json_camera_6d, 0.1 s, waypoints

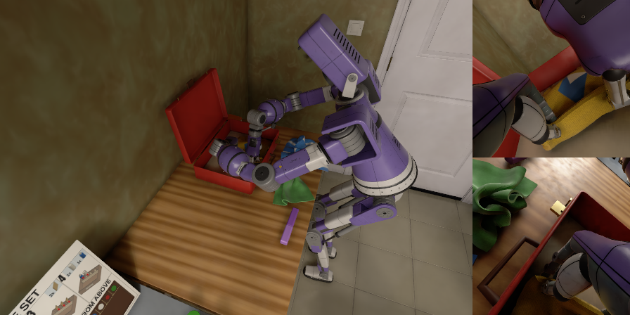R 105 6 1416, 15 52 84, -31 84 -46, 2, tips 16 35 125, 25 51 126, 4 54 125, -13 49 122. L -7 -27 1456, 14 51 85, -30 84 -46, 3, tips 14 -34 125, 17 -52 126, 4 -52 126, -13 -48 122. Base. Camera 1009, -3 -74 -67
{"right": {"position": [0.105, 0.006, 1.416], "rotation": [0.940, 0.193, -0.282, -0.309, 0.835, -0.456], "gripper": 0.002, "thumb": [0.016, 0.035, 0.125], "index": [0.025, 0.051, 0.126], "middle": [0.004, 0.054, 0.125], "ring": [-0.013, 0.049, 0.122]}, "left": {"position": [-0.007, -0.027, 1.456], "rotation": [0.944, 0.191, -0.269, -0.300, 0.837, -0.457], "gripper": 0.003, "thumb": [0.014, -0.034, 0.125], "index": [0.017, -0.052, 0.126], "middle": [0.004, -0.052, 0.126], "ring": [-0.013, -0.048, 0.122]}, "base": [0.000, 0.000, 0.000]}

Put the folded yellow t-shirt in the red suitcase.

{"right": {"position": [0.102, 0.013, 1.415], "rotation": [0.940, 0.197, -0.279, -0.309, 0.837, -0.451], "gripper": 0.000, "thumb": [0.018, 0.060, 0.115], "index": [0.020, 0.038, 0.120], "middle": [0.004, 0.048, 0.122], "ring": [-0.012, 0.048, 0.121]}, "left": {"position": [-0.009, -0.020, 1.455], "rotation": [0.944, 0.189, -0.270, -0.298, 0.840, -0.453], "gripper": 0.000, "thumb": [0.017, -0.061, 0.114], "index": [0.019, -0.035, 0.119], "middle": [0.004, -0.045, 0.123], "ring": [-0.013, -0.048, 0.121]}, "base": [0.000, 0.000, 0.000]}
